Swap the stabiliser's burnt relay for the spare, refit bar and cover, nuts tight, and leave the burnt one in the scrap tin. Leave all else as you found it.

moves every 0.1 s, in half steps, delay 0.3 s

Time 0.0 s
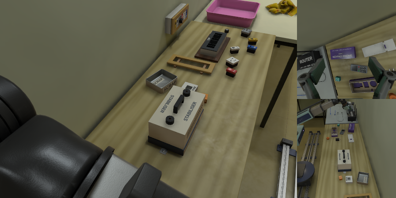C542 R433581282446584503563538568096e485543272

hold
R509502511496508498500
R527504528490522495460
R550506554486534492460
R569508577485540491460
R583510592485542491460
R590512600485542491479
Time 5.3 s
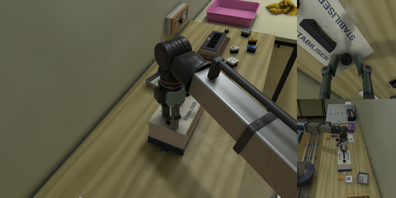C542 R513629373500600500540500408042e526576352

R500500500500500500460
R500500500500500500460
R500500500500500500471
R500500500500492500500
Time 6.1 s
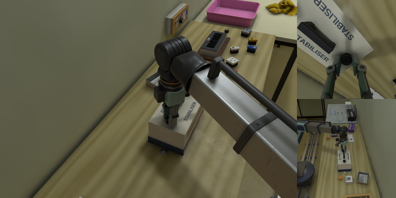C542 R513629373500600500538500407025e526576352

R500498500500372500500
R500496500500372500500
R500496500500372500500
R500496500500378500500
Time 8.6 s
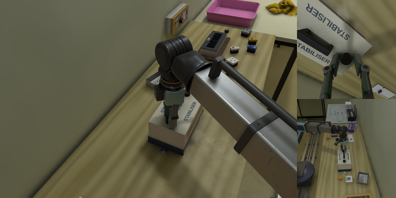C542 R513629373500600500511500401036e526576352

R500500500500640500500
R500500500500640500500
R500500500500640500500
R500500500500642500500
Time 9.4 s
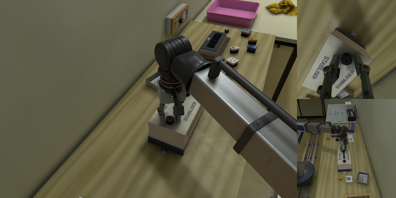C542 R513629373500600500400500496036e526576352

R500502500500640500500
R500500500500640500500
R500500500500640500500
R500500500500642500500
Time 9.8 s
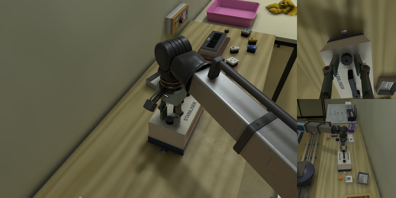C542 R513629373500600500429500570036e526576352

R500500500502642499500
R500500500502642499500
R500500500502632499500
R500500500500594500500
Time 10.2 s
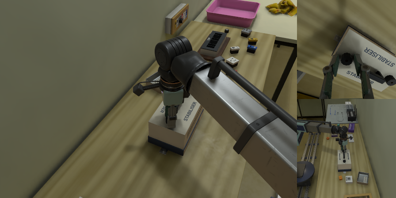C542 R513629373500600499502501600036e526576352

R500500500500550500500
R500500500500518500500
R500500500500504500464
hold
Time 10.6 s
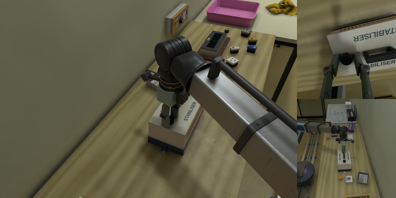C542 R513629373500600500565500576036e526576352

hold
hold
hold
hold
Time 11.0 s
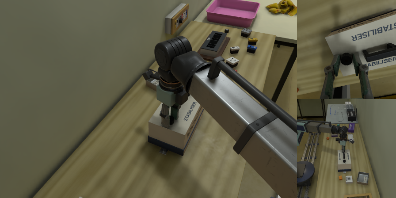C542 R513629373500600500568500573026e526576352

R500500500500492500500
R500500500500454500500
R500500500500410500500
R500500500500378500500
R500500500500364500500
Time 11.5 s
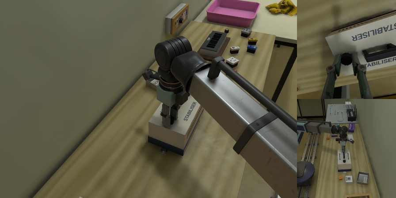C542 R513629373500600500567500575025e526576352

R500500500500360500500
R500500500500358500500
R500498500500358500500
R500498500498358501500
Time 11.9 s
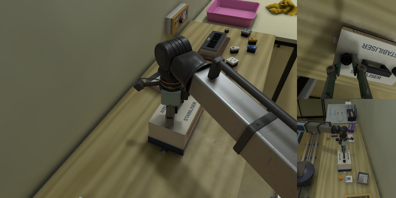C542 R513629373500600500505500600025e526576352

R500498500500360500500
R500498500500360500500
R500498500499358498500
R500498500499358498500
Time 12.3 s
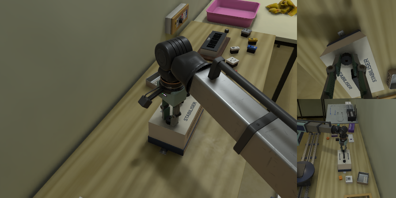C542 R513629373500600500430500571025e526576352

R500498500499358498500
R500498500499358498500
R502498499499358498500
R502498499499358498500
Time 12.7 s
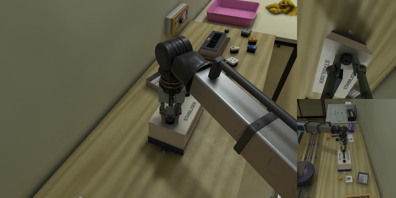C542 R513629373500600500400500497025e526576352

R502498499500360500500
R502496499502360499500
R502496499502360499500
R502496499502358499500
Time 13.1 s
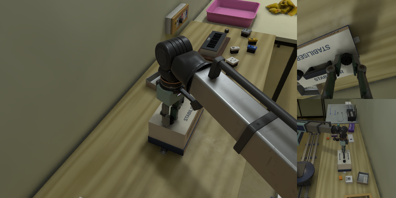C542 R513629373500600500434500425025e526576352

R502496499502358499500
R502496499502358499500
R502496499502358499500
R502496499500358500500
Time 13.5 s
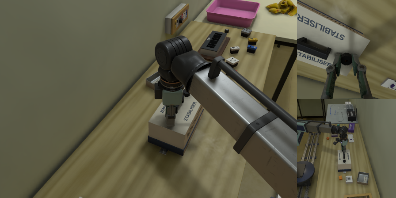C542 R513629373500600500510500401025e526576352

R502496499500358500500
R500496500500360500500
R500496500501360502500
R500496500501366502500
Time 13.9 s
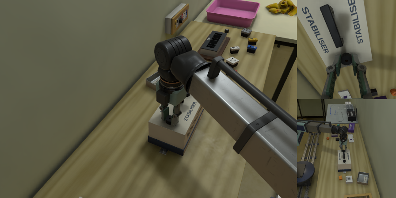C542 R513629373500600500580500440025e526576352

R500496500501404502500
R500496500500448500500
hold
hold
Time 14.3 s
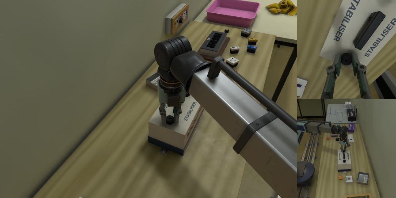C542 R513629373501600500599500515025e526576352

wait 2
R500496500501504502511
R500496500501514502500
R500496500501550502500
R500496500500592500500
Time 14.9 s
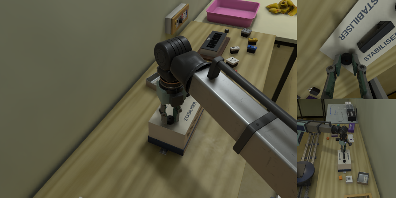C542 R513629373501600500596499529025e526576352

R500500500498624501500
R500502500498636501500
R502502499500640500500
R500500500500640500500
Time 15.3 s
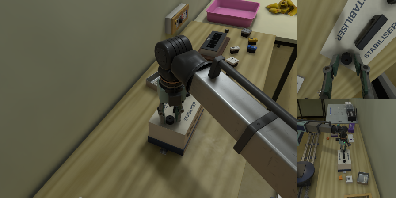C542 R513628373500600501600500505036e526575352

R500500500500640500500
R500500500500640500500
R500500500500640500500
R500502500500642500500
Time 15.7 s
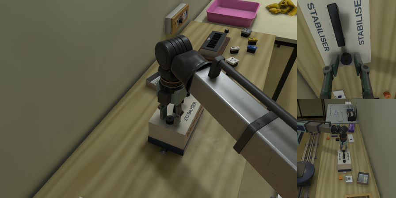C542 R513629373500600500573500432036e526576352

R500500500500642500500
R500500500500642500500
R500500500500640500500
R500500500500640500500
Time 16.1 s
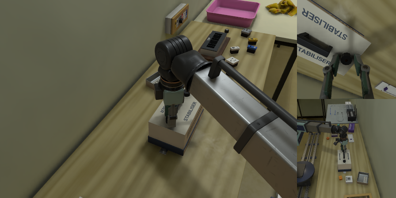C542 R513629373500600500501500400036e526576352

R500502500500640500500
R500500500500640500500
R500500500500640500500
R500500500500640500500
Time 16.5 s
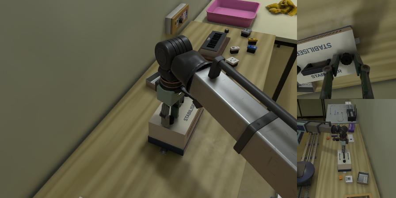C542 R513629373500600500427500431036e526576352

R500500500500640500500
R500502500500640500500
R500502500500642500500
R500502500500642500500
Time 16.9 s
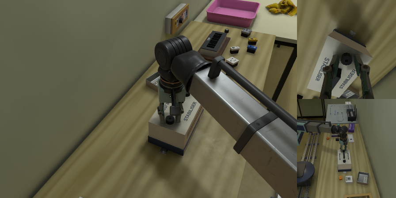C542 R513629373500600500400500506036e526576352

R500500500500640500500
R500500500500640500500
R500500500500640500500
R500500500500640500500
